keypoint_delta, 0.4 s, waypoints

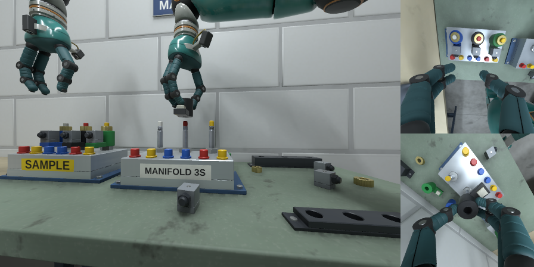R -36 -77 327, -1 100 -1, -72 -1 -70, 29, tips 0 -24 145, 12 22 146, -12 23 146. L -357 -113 318, 1 100 0, 99 -1 -10, 44, tips 0 32 146, 12 -30 147, -12 -30 147. Base. Head 6 0. Camera 105, 0 0 100, 100 0 0

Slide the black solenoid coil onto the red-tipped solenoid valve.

R500522499492500491514501511t500516494i500488496m500488496 L500500500504499499495500500t500500500i500500500m500500500 B500500500 E500500
